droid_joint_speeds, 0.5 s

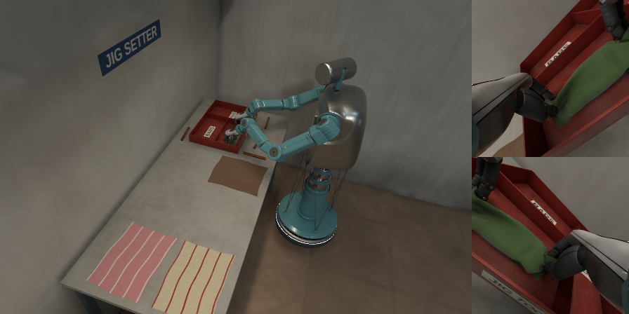R joints 54 11 -49 74 15 -72 44, 620 -85 29, 0 0 -100, 100 1 0, 0, tips 13 43 123, 20 54 125, 4 55 125. L joints 51 11 -45 76 13 -73 41, 618 104 29, -1 0 -100, -100 -1 1, 0, tips 15 -43 123, 23 -55 126, 3 -53 124. Torso joints 296. Base. Camera 169 1612 1292, 20 -73 -66, -95 -31 6

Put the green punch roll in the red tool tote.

[0.01, -0.02, -0.01, -0.03, 0.00, 0.00, -0.01, 0.95, -0.009, -0.075, 0.034, 0.003, 0.054, 0.024, -0.001, 0.036, 0.013, -0.01, 0.00, 0.00, 0.00, -0.01, 0.03, 0.01, 0.95, -0.009, 0.078, 0.035, 0.004, -0.057, 0.023, -0.001, -0.032, 0.011, 0.000, 0.000, 0.000, 0.000]
